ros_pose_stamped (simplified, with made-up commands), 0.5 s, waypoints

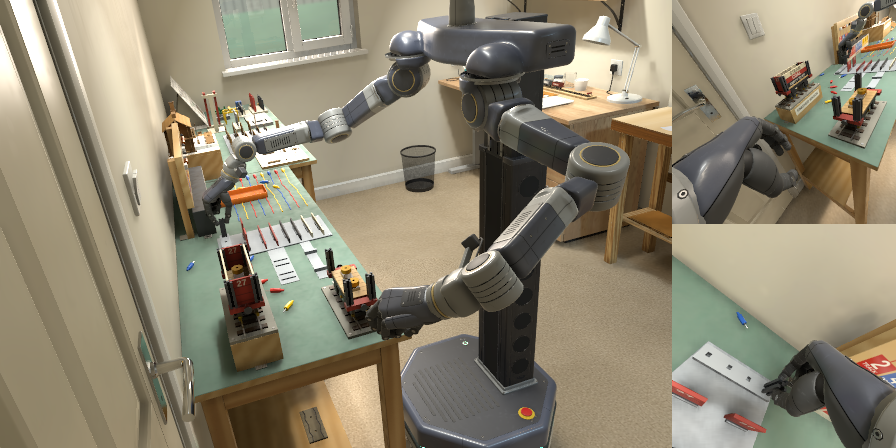R 678 -345 71, 0 0 -100, 100 0 0, 5, tips 15 31 124, 16 60 126, 6 43 74, -10 40 66, -21 39 59. L 431 468 142, 5 -40 -92, -83 49 -25, 29, tips 16 -24 124, 23 -69 125, 6 -69 125, -10 -40 66, -22 -39 59. Base. Camera 692 1175 719, -22 -87 -43, -95 29 -11
right_pose: {position: {x: 0.6780, y: -0.3454, z: 0.0708}, orientation: {x: 0.707, y: 0.708, z: 0.001, w: 0.001}}
right_gripper: {position: 0.0055}
right_thumb: {thumb_x: 0.0151, thumb_y: 0.0310, thumb_z: 0.1244}
right_index: {index_x: 0.0157, index_y: 0.0596, index_z: 0.1259}
right_middle: {middle_x: 0.0061, middle_y: 0.0433, middle_z: 0.0741}
right_ring: {ring_x: -0.0101, ring_y: 0.0401, ring_z: 0.0658}
right_little: {little_x: -0.0211, little_y: 0.0391, little_z: 0.0594}
left_pose: {position: {x: 0.4307, y: 0.4682, z: 0.1417}, orientation: {x: 0.469, y: -0.859, z: 0.190, w: 0.077}}
left_gripper: {position: 0.0295}
left_thumb: {thumb_x: 0.0156, thumb_y: -0.0244, thumb_z: 0.1240}
left_index: {index_x: 0.0234, index_y: -0.0691, index_z: 0.1252}
left_middle: {middle_x: 0.0057, middle_y: -0.0688, middle_z: 0.1247}
left_ring: {ring_x: -0.0101, ring_y: -0.0401, ring_z: 0.0660}
left_little: {little_x: -0.0217, little_y: -0.0388, little_z: 0.0594}
base: {forward: 0.0000, left: 0.0000, turn_left: 0.000}

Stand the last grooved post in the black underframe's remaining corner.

right_pose: {position: {x: 0.6763, y: -0.3429, z: 0.0976}, orientation: {x: 0.707, y: 0.708, z: 0.000, w: 0.001}}
right_gripper: {position: 0.0000}
right_thumb: {thumb_x: 0.0163, thumb_y: 0.0471, thumb_z: 0.1199}
right_index: {index_x: 0.0178, index_y: 0.0461, index_z: 0.1207}
right_middle: {middle_x: 0.0062, middle_y: 0.0436, middle_z: 0.0686}
right_ring: {ring_x: -0.0100, ring_y: 0.0401, ring_z: 0.0612}
right_little: {little_x: -0.0202, little_y: 0.0391, little_z: 0.0560}
left_pose: {position: {x: 0.4308, y: 0.4683, z: 0.1417}, orientation: {x: 0.469, y: -0.859, z: 0.190, w: 0.077}}
left_thumb: {thumb_x: 0.0157, thumb_y: -0.0242, thumb_z: 0.1240}
left_index: {index_x: 0.0234, index_y: -0.0683, index_z: 0.1252}
left_middle: {middle_x: 0.0058, middle_y: -0.0689, middle_z: 0.1247}
left_ring: {ring_x: -0.0102, ring_y: -0.0400, ring_z: 0.0660}
left_little: {little_x: -0.0214, little_y: -0.0388, little_z: 0.0595}
base: {forward: 0.0000, left: -0.0002, turn_left: 0.000}
